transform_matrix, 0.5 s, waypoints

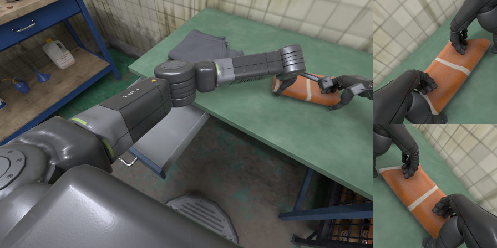R 663 -256 850, 10 4 -99, 92 39 11, 58, tips 15 11 124, 21 83 125, 4 83 125, -12 84 121, -28 86 110. L 654 -98 850, 11 -3 -99, -95 29 -11, 58, tips 15 -10 124, 21 -83 125, 4 -83 125, -12 -83 121, -27 -85 110. Base. Head 26 54. Camera 97 30 1324, 46 25 -85, 43 -90 -4
right matrix: -0.388 0.916 0.103 0.663 0.922 0.385 0.044 -0.256 0.001 0.112 -0.994 0.850; gripper: 0.058; thumb: 0.015 0.011 0.124; index: 0.021 0.083 0.125; middle: 0.004 0.083 0.125; ring: -0.012 0.084 0.121; little: -0.028 0.086 0.110
left matrix: -0.290 -0.951 0.105 0.654 -0.957 0.288 -0.032 -0.098 0.000 -0.110 -0.994 0.850; gripper: 0.058; thumb: 0.015 -0.010 0.124; index: 0.021 -0.083 0.125; middle: 0.004 -0.083 0.125; ring: -0.012 -0.083 0.121; little: -0.027 -0.085 0.110
base: 0.000 0.000 0.000
head: 0.449 0.948

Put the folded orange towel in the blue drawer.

right matrix: -0.388 0.915 0.107 0.663 0.922 0.385 0.045 -0.256 0.000 0.116 -0.993 0.846; thumb: 0.015 0.010 0.124
left matrix: -0.290 -0.950 0.118 0.654 -0.957 0.288 -0.036 -0.098 0.000 -0.123 -0.992 0.847; ring: -0.012 -0.084 0.121
